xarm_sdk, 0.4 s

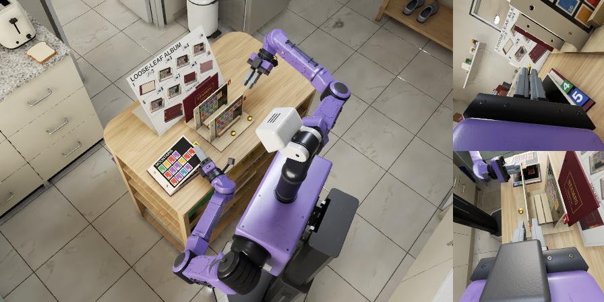R 398 -492 190, 17 75 -64, 97 -25 -4, 16. L 458 -171 76, 88 -48 6, -9 -29 -95, 7. Base. Camera 19 495 1453, 21 -45 -87, -88 -47 3
right.set_servo_cartesian([398.0, -492.3, 189.6, -176.5, -50.2, 73.0])
right.set_gripper_position(142)
left.set_servo_cartesian([458.5, -170.6, 76.5, -86.4, -17.5, -119.7])
left.set_gripper_position(61)
base.move(0.0, 0.0, 0.0)

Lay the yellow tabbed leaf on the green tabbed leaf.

right.set_servo_cartesian([400.0, -482.8, 181.1, -176.5, -50.2, 73.0])
left.set_servo_cartesian([458.2, -171.9, 76.4, -86.4, -17.6, -119.6])
left.set_gripper_position(371)
base.move(0.1, 0.0, 0.0)
